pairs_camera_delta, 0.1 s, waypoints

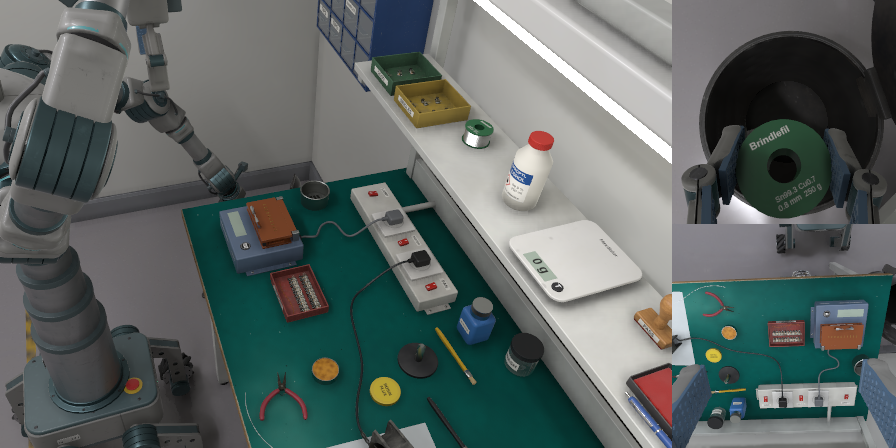R -263 -222 872, -8 72 69, -36 -66 66, 96. L -307 -56 1949, 13 35 93, 90 36 -26, 53. Base. Camera 1812, 8 -72 -69

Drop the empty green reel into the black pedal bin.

R: position x=+0 y=+0 z=+0 rotation rx=+0.1 ry=+0.0 rz=+0.0 | L: position x=-2 y=+9 z=+11 rotation rx=-0.1 ry=+0.3 rz=+0.1 grip=-9 | base forward=+0 left=+0 turn_left=+0.0
